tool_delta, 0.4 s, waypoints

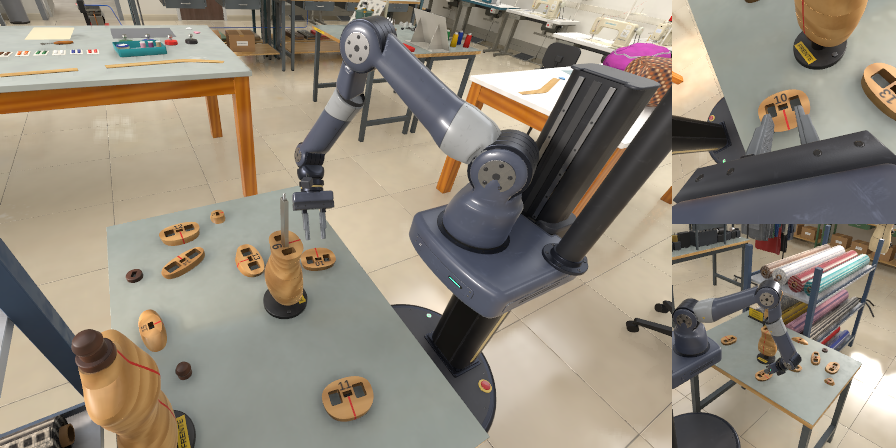R -1 635 693, 14 74 -66, -98 0 -21, 33. Base. Camera 1448, 6 65 76, 100 -9 0

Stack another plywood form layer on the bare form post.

R494496561504499496500 B500500500
